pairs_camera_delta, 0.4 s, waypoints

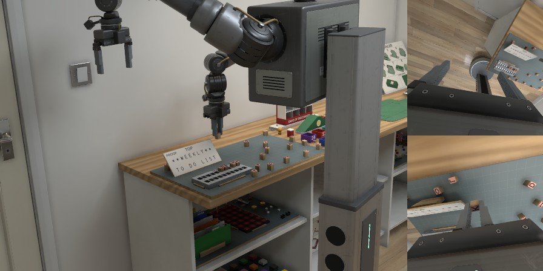R 57 -12 2180, 4 95 30, 71 -24 66, 19. L -281 -218 1685, 4 95 29, 63 -26 74, 110. Base. Camera 750, -4 -95 -30

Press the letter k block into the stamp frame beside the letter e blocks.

R: position x=-6 y=+42 z=-108 rotation rx=-2.0 ry=-40.3 rz=-12.8 grip=-9 | L: position x=-1 y=+0 z=-1 | base forward=+0 left=+0 turn_left=+0.0
